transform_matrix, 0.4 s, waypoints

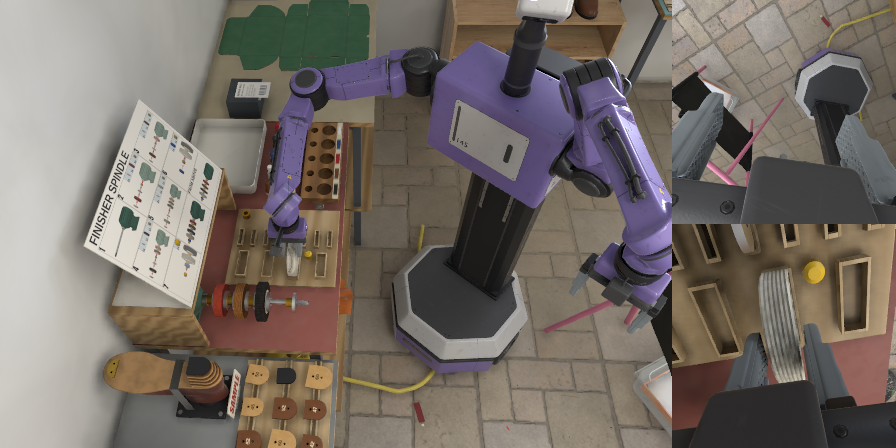R 550 -272 86, 0 0 -100, -64 77 0, 32. L 423 413 492, 0 0 -100, 0 -100 0, 94. Camera 1018 396 1347, -40 -42 -82, -69 73 -4
right matrix: -0.765 -0.644 0.001 0.550 -0.644 0.765 0.004 -0.272 -0.004 0.003 -1.000 0.086; gripper: 0.032
left matrix: 1.000 -0.001 0.001 0.423 -0.001 -1.000 0.000 0.413 0.001 0.000 -1.000 0.492; gripper: 0.094

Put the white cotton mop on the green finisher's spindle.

right matrix: -0.765 -0.644 0.001 0.550 -0.644 0.765 0.005 -0.272 -0.004 0.003 -1.000 0.104; gripper: 0.009
left matrix: 1.000 0.001 0.001 0.423 0.001 -1.000 0.000 0.413 0.001 0.000 -1.000 0.492
